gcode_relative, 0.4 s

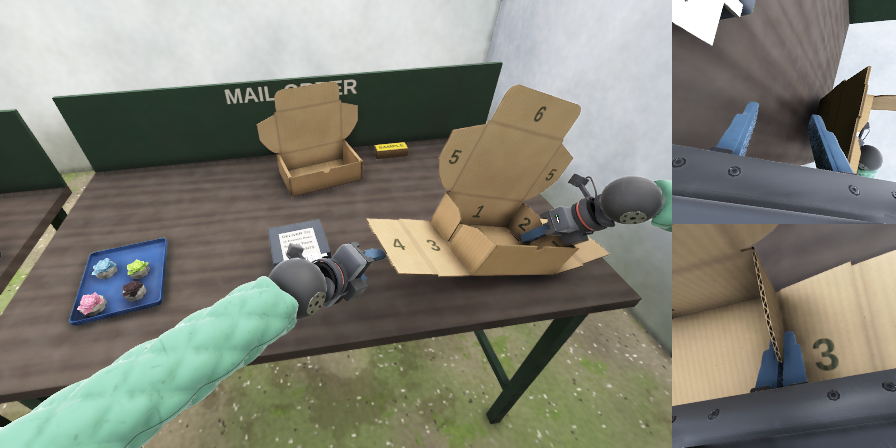R 780 -197 843, 46 36 -81, 9 -93 -36, 2. L 734 204 903, 50 -70 -51, 5 -57 82, 55. Base. Camera 312 350 1416, 73 -14 -67, -21 -98 -3

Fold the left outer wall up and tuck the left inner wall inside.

T1 G91 G1 X0.0 Y0.1 Z0.6 A-0.1 B0.2 C0.1 S0.0
T2 G91 G1 X0.5 Y-14.8 Z0.0
M100 (base) -0.2 0.1 0.0
